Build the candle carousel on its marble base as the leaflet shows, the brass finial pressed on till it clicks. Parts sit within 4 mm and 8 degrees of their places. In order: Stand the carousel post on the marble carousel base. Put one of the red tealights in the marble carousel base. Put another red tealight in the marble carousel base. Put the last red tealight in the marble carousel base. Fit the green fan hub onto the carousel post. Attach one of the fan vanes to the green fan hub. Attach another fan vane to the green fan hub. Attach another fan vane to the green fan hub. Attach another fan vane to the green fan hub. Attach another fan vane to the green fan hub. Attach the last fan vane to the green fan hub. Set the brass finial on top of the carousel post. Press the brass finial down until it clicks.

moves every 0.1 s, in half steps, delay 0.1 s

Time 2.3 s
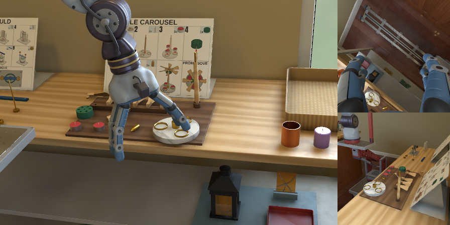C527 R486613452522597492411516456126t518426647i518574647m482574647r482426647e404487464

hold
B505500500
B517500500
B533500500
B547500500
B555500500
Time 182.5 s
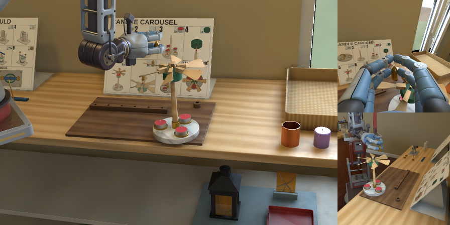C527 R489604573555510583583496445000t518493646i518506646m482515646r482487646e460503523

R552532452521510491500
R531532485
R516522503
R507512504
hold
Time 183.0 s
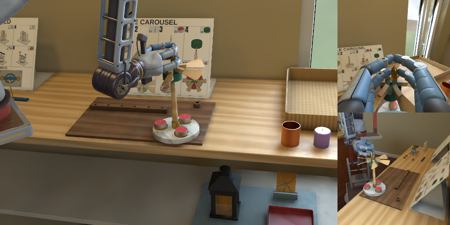C527 R497609567559501581581498441000t518493646i518506646m482515646r482487646e470515519

R500502500
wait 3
R499502502
R497504503
R495506506
R494508508
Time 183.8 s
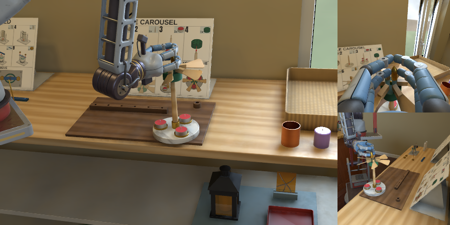C527 R497610568559501581581498441000t518493646i518506646m482515646r482487646e470516520

R494508508
R495508506
R496506505
R499504502
R500504500
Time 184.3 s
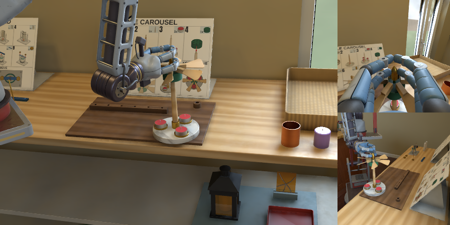C527 R495612569559501581581499441000t518493646i518506646m482515646r482487646e470518522

R500504500
R499504502
R500504500
R500506500
R500506500
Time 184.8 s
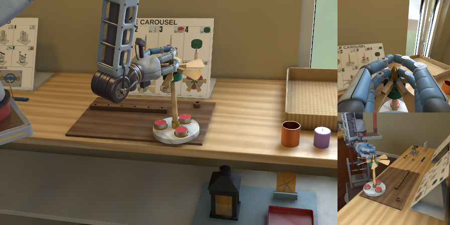C527 R495613569559501581581498441000t518493646i518506646m482515646r482487646e471519523

R500506500
R500506500
R500506500
R500504500
R500500500
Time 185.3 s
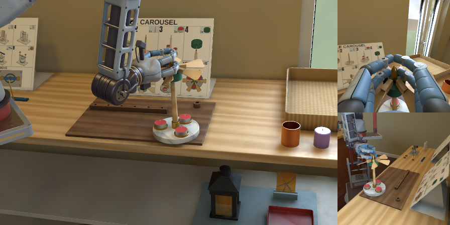C527 R495614569559501581581498441000t518493646i518506646m482515646r482487646e471521523

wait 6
Rt500500499i500499499m500496499r500503499
Rt500494500i500505500m500500499r500499500
Rt500488501i500512501m500504500r500494501
Rt500488501i500513501m500505500r500493500
hold
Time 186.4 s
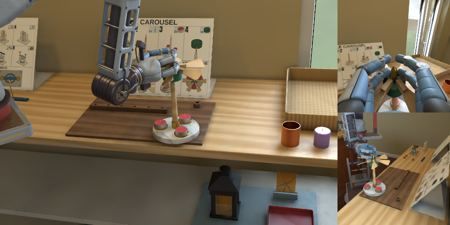C527 R495614569559501581581498441013t518484647i518514646m482517646r482483647e471520523

Rr500497500
hold
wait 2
R497484495
R494466492498500499500t500498500i500502500m500502500r500498500
R491460492487500494500i500503500m500503500
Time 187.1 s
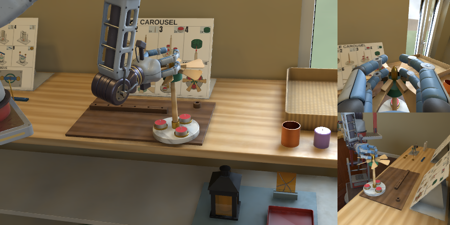C527 R495613569559501581581499441025t518480647i518520646m482520646r482479647e471519522

R493466496471500488500t500498500r500498500
R493470499455498482500
R493472505443494478500
R495474506438492474500
R493476505437490472500
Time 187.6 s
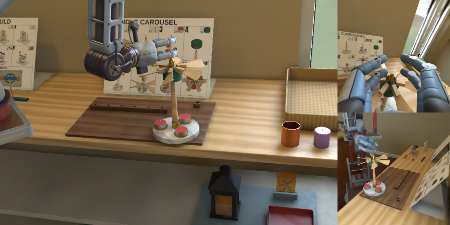C527 R493605568559517579580471447030t518477647i518523646m482523646r482477647e459500519

R495478503437486472500
R493478505437484472500
R495478506437482475500
R496478507439480476500
R505484504437478478500
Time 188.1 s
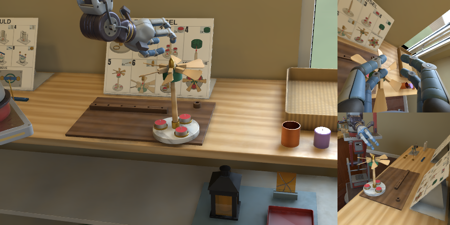C527 R491600569557547567570429491030t518477647i518523646m482523646r482477647e433477517

R510494503436478482500
R514502502437476488500
R513510500436472492500
R514514502437468496500
R513512503442468500500
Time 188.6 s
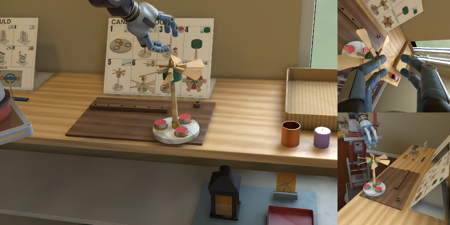C527 R494600569551573546555431548030t518477647i518523646m482523646r482477647e423472517

R510510501459476502500
R504506501476484503500
R503504500485488503500
R504504501486490501500
R506504500487492500500
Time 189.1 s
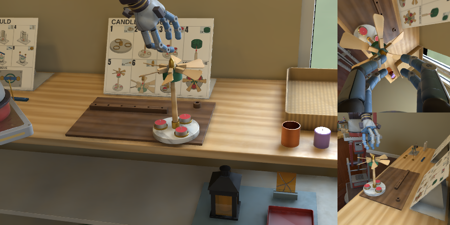C527 R496603569543584532544450574030t518477647i518523646m482523646r482477647e423473520

R504502501487492500500
R502504501487490502500
R500504503486488504500
R507508504475480508500
R512514505461468514500
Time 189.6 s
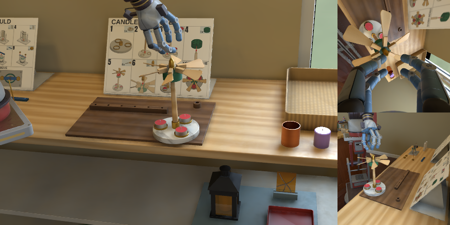C527 R496604569540589524537461584030t518477647i518523646m482523646r482477647e425474522

R516520506455462519500
R517522504456464523500
R516520506466472521500
R513518506480482514500
R506512502491490508500
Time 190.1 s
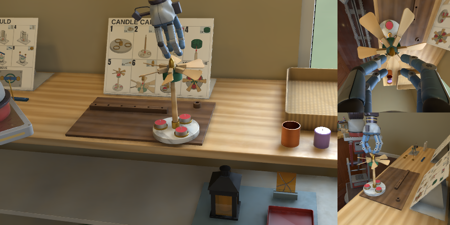C527 R500609570519598501513497599030t518477647i518523646m482523646r482477647e434482530

R506506500
R503502500499500502500
hold
hold
hold
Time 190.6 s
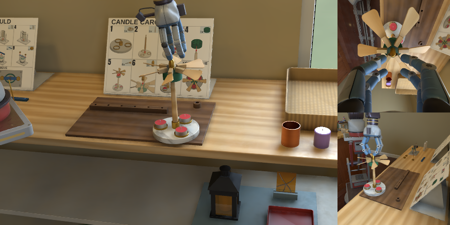C527 R501610570517599498511500599030t518477647i518523646m482523646r482477647e435483531

hold
R501512496t500503500i500498500m500498500r500502500
R501522493t500503499i500497499m500497499r500503499
R501528496t500506498i500492498m500492498r500509498
R500524497t500501500i500498500m500498500r500501500
R498516499t500502500i500498500m500498500r500502500
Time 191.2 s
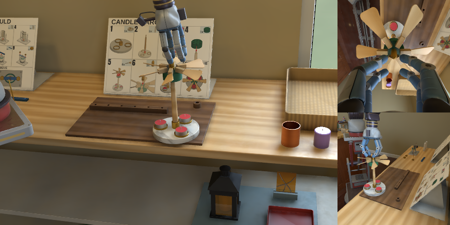C527 R501614569517599498511500599021t518482645i518518645m482518645r482482645e437485532

Rt500498501i500502501m500502501r500497501
hold
Rt500500501i500500501m500500501r500500501
Rt500504500i500496500m500496500r500504500
Rt500505500r500505500
Rt500505500i500495500m500495500r500505500
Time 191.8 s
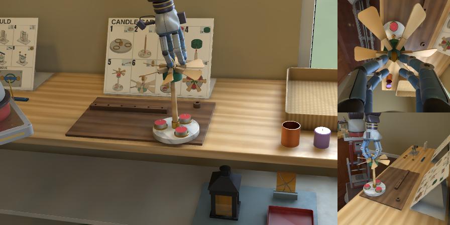C527 R501616569517599498511500599018t518483647i518517646m482517646r482483647e437486532

Rt500505500i500496500m500496500r500505500
Rt500503500i500501500m500496500r500505500
Rt500500499i500501500m500495500r500505500
Rr500505500
Rt500499500m500496500r500505500
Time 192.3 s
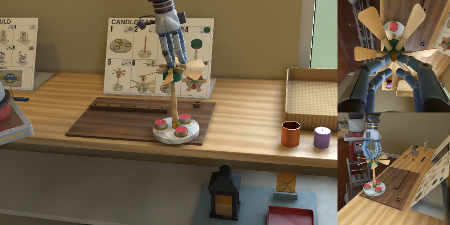C527 R501616569517599498511500599015t518487647i518517647m482512646r482489647e437486532

Rm500495500r500505500
Rr500504500
Rt500501499i500498499m500499499r500502499
Rt500506498i500492497m500494497r500507496
Rt500509497i500487496m500489495r500512494
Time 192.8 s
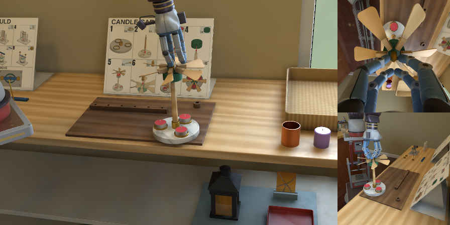C527 R501616569517599498511500599015t518486647i518517647m482508647r482494647e437486532

Rt500510497i500486495m500487494r500513494
hold
hold
hold
Rt500515493i500478490m500479489r500521488
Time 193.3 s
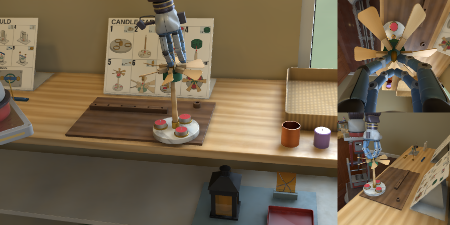C527 R501616569517599498511500599011t518488646i518515646m482507646r482496646e437486532

Rt500522488i500468482m500469480r500531480
R500502500t500523487i500466481m500468479r500532478
R502504501t500523487m500468479r500532478
R500506500i500466481
R500506500
R500508500
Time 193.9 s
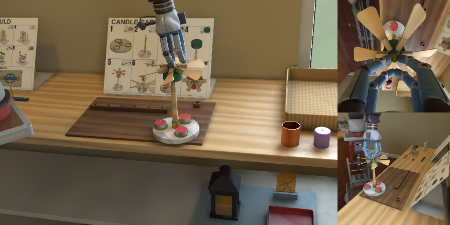C527 R501616569517599498511500599009t518489646i518514646m482506646r482496646e438486532

R500512500
R498512499
R498514499
R500516497
R500516497
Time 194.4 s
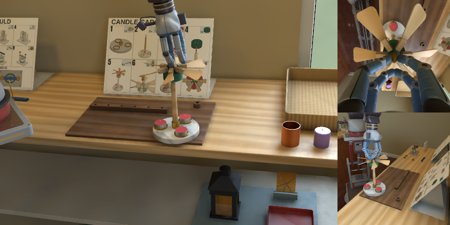C527 R501617569517599499511499599009t518489645i518514646m482506646r482496646e438486532

R498516499
R498518499
hold
R501500498
R498500499
hold
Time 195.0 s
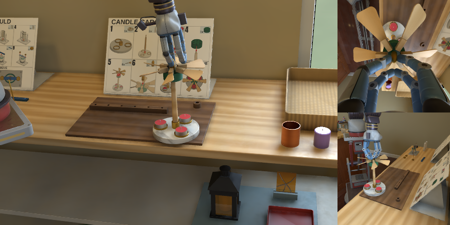C527 R501616569516599499511500599009t518489645i518514646m482506646r482496646e438486532

hold
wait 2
R500498497
R500494497
R500494500498504499500
R500494500500506500500
